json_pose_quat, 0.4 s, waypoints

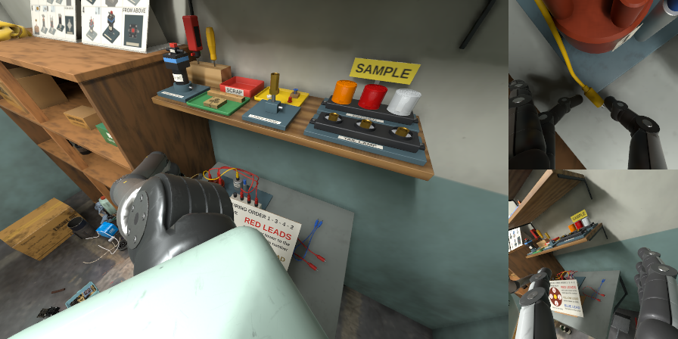R 407 -221 576, 51 86 -7, 80 -50 -34, 126, tips 0 -75 145, 23 74 147, 0 74 147, -23 74 147. L 122 772 28, 31 0 -95, -14 -99 -4, 32, tips 0 26 144, 23 -97 134, 0 -23 146, -23 -101 130. Base. Head 61 43. Camera 91 74 810, 35 64 -68, 88 -48 0
{"right": {"position": [0.407, -0.221, 0.576], "rotation": [0.435, -0.689, -0.248, -0.524], "gripper": 0.126, "thumb": [0.000, -0.075, 0.145], "index": [0.023, 0.074, 0.147], "middle": [0.000, 0.074, 0.147], "ring": [-0.023, 0.074, 0.147]}, "left": {"position": [0.122, 0.772, 0.028], "rotation": [0.010, -0.985, 0.073, -0.157], "gripper": 0.032, "thumb": [0.000, 0.026, 0.144], "index": [0.023, -0.097, 0.134], "middle": [0.000, -0.023, 0.146], "ring": [-0.023, -0.101, 0.130]}, "base": [0.000, 0.000, 0.000], "head": [1.067, 0.752]}

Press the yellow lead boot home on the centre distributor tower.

{"right": {"rotation": [0.436, -0.688, -0.247, -0.525]}, "left": {"position": [0.124, 0.774, 0.027], "gripper": 0.035, "thumb": [0.000, 0.027, 0.145], "index": [0.023, -0.103, 0.129], "middle": [0.000, -0.026, 0.146], "ring": [-0.023, -0.103, 0.128]}, "head": [1.065, 0.751]}
